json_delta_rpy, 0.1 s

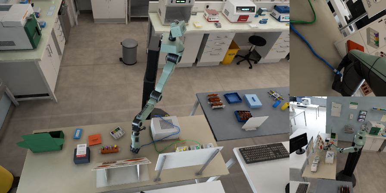R -161 -740 4, -34 -16 -93, 44 -90 0, 2, tips 22 40 128, 24 70 130, 8 53 81, -13 49 72. Base. Camera -34 -1465 1571, -6 66 -75, 99 16 6

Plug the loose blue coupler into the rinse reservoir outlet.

{"arm": {"position": {"x": 6.8, "y": 3.7, "z": 19.1}, "rotation": {"roll": 0.6, "pitch": -1.8, "yaw": -1.5}, "grip": 0.00, "ring": {"ring_x": 0.0, "ring_y": 0.2, "ring_z": -1.7}}}
